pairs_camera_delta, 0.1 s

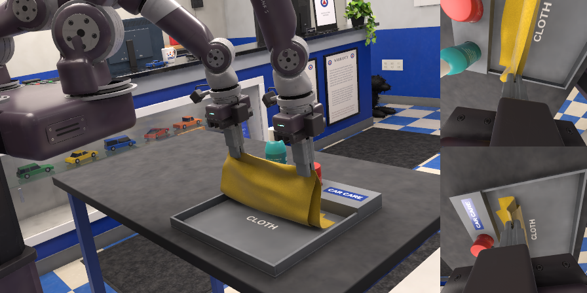R 167 44 871, 19 92 34, -75 36 -55, 2. L 38 11 1022, 19 92 34, -74 36 -57, 2. Base. Camera 451, -12 -95 -29

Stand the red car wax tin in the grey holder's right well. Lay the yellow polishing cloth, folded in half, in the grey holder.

R: position x=-18 y=+36 z=-9 rotation rx=-3.1 ry=-0.5 rz=+3.1 | L: position x=-18 y=+36 z=-9 rotation rx=-3.0 ry=-0.7 rz=+3.5 grip=-1 | base forward=+0 left=+0 turn_left=+0.0
